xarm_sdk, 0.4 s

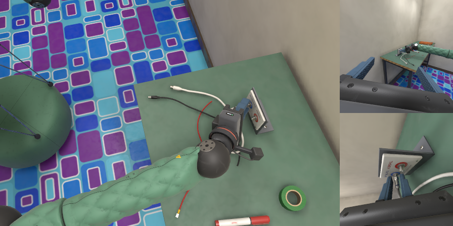R 940 -586 62, 75 59 -31, -3 -43 -90, 20. L 646 -32 252, 55 -83 -7, -82 -52 -22, 110. Base. Camera 651 -826 731, 12 39 -91, 95 -30 0
right.set_servo_cartesian([940.0, -586.5, 61.6, -109.0, -17.7, -46.0])
right.set_gripper_position(151)
left.set_servo_cartesian([646.4, -32.3, 251.8, -108.2, -76.4, -129.0])
left.set_gripper_position(850)
base.move(0.0, 0.0, 0.0)

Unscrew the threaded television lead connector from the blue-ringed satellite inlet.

right.set_servo_cartesian([939.1, -584.8, 61.9, -117.5, -24.4, -43.0])
right.set_gripper_position(59)
left.set_servo_cartesian([646.2, -32.3, 251.9, -107.9, -76.4, -129.3])
base.move(-0.1, 0.0, 0.0)
